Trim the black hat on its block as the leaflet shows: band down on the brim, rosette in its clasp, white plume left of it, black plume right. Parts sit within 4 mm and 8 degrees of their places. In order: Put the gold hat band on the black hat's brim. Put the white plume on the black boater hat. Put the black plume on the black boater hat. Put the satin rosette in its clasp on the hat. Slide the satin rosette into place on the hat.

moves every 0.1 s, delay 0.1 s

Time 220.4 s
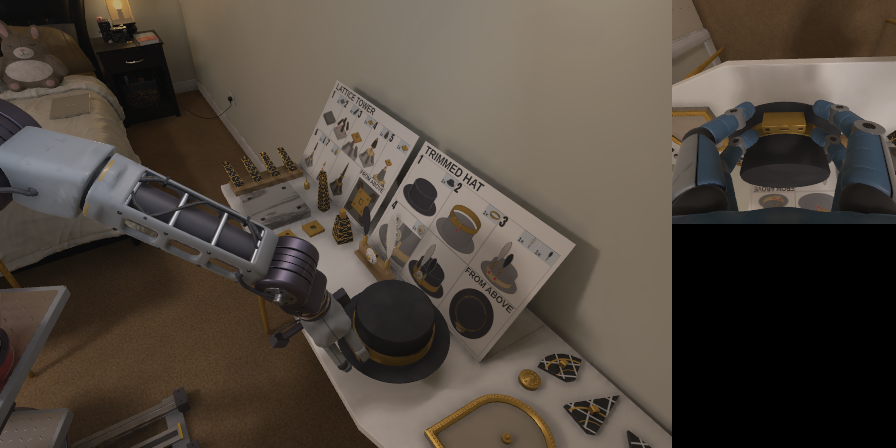C540 R500664355531594518451499587061t518462647i518539647m482539647r482462646e399562347

R482495519500501499500t500511500i500489500m500488500r500512500
R485503536t500511500i500488500m500488500r500512500
R489507546501502498500t500503499i500495499m500495499r500504499
R495510553501502498500t500513496i500481494m500480494r500518494
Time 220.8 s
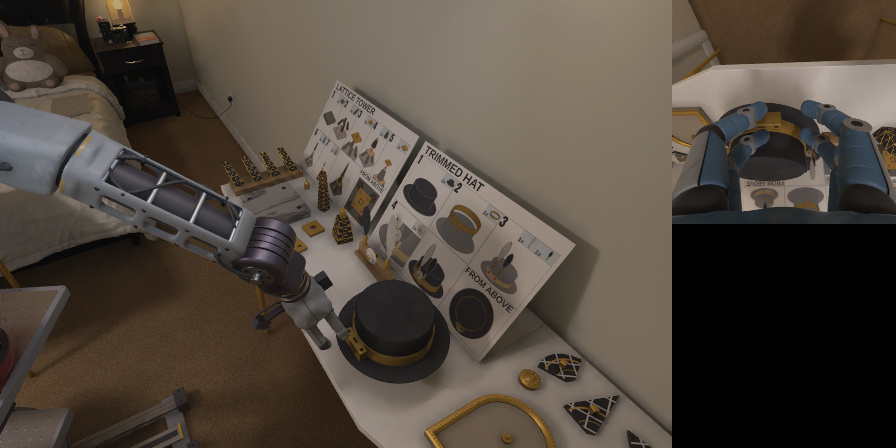C540 R494662365532593517452500588034t518476647i518525647m482525647r482476646e393556351

R500511553501502498500t500502500i500498500m500498500r500501500
R506511553501502498500t500502500i500496500m500496499r500503500
R512511551t500511497i500484495m500484494r500516495
R519511549501501498500t500501500i500499500m500499500r500501500
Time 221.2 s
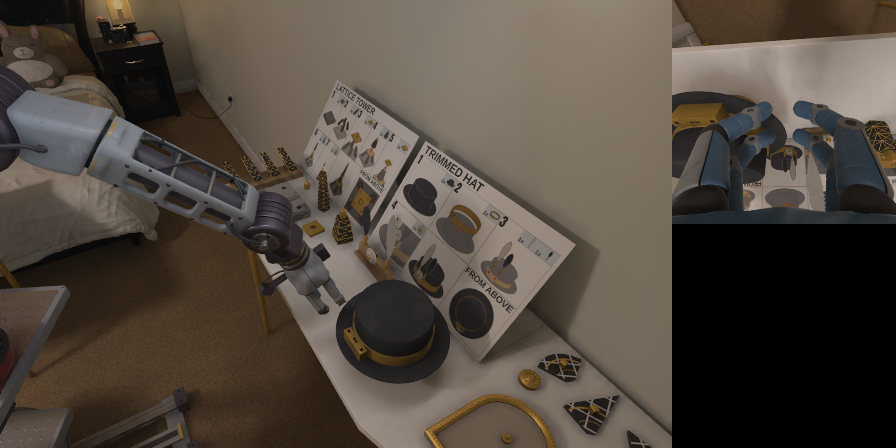C540 R494666386535592518455500589022t518480645i518518645m482517645r482482645e393557361

R525511546501502498500t500496502i500506503m500507503r500494503
R528510542501502498500i500512504
R529511536500501498500
R527511527
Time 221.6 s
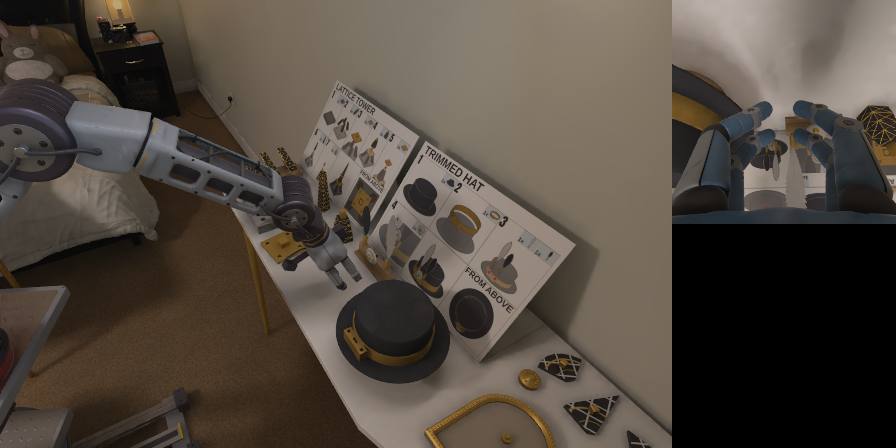C540 R504670404537591517457500590024t518479647i518519646m482519646r482480647e400566371

R524511519r500499500
R520509512501500499500
R515508509
R509504505
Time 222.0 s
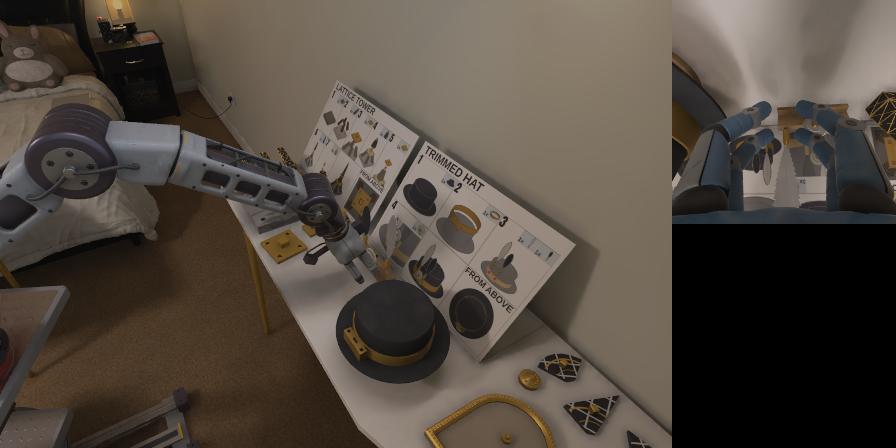C540 R513675412538591517457501590026t518479647i518521647m482521647r482479647e407577376

hold
hold
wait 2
R506502503
R512505506500501499500
